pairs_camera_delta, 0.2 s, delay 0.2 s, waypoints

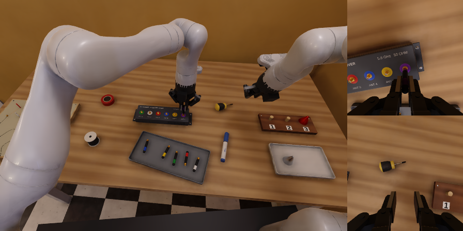R 296 -80 665, -3 19 98, 100 -6 5, 27. L 44 -41 753, 0 61 79, 95 24 -18, 9. Camera 670, 0 -61 -79

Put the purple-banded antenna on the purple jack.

R: position x=+0 y=+0 z=+0 rotation rx=-0.1 ry=+0.0 rz=-0.4 | L: position x=+0 y=+1 z=-1 rotation rx=+0.0 ry=+16.1 rz=+20.5 grip=-3
